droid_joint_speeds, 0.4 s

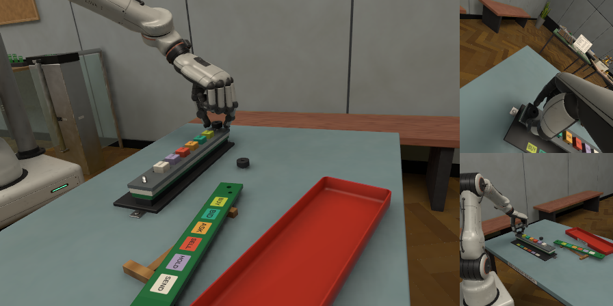R joints -52 13 108 -52 42 58, 484 437 926, 0 0 -100, 98 21 0, 22, tips 22 35 176, 22 95 178, 9 62 105, -14 57 94, -30 56 84. Torso joints 438. Base. Camera 1041 -253 1182, -56 74 -37, 82 57 -9

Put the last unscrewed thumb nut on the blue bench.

[0.00, 0.00, 0.00, 0.00, 0.00, 0.00, 0.88, -0.002, 0.006, 0.000, -0.002, -0.007, 0.000, 0.000, 0.000, 0.000, 0.000, 0.000, 0.000, 0.000, 0.000, 0.000, 0.000, 0.000, 0.000, 0.000]
